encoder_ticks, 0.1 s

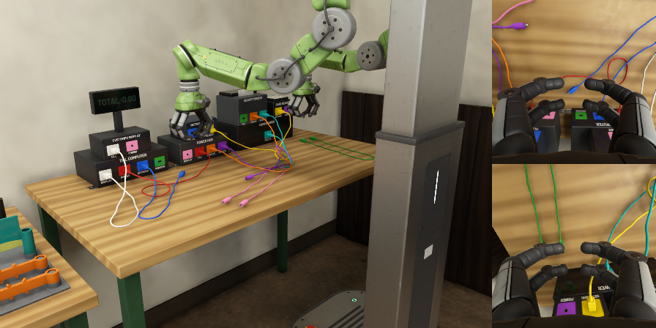R joints -1 -19 62 53 41 -118 -41, 476 -184 117, 0 1 -100, 13 99 1, 21, tips 18 -20 129, 18 17 129, -18 17 129, -18 -18 129. L joints 29 -13 47 72 50 -135 -68, 425 385 145, 0 0 -100, -1 100 0, 27, tips 18 21 131, 18 -21 131, -18 -21 131, -18 21 131. Torso joints 843. Base. Camera -666 1097 477, 72 -62 -31, -65 -76 -2
2032,1832,2756,2650,2509,704,1581,21,18,-20,129,18,17,129,-18,17,129,-18,-18,129,2372,1902,2586,2864,2617,516,1276,27,18,21,131,18,-21,131,-18,-21,131,-18,21,131,843,0,0,2048

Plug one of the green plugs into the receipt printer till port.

2075,1820,2730,2683,2499,708,1546,27,18,-23,130,18,22,131,-18,22,130,-18,-23,131,2372,1895,2603,2851,2614,520,1273,27,18,22,130,18,-21,131,-18,-22,131,-18,22,131,842,0,0,2048
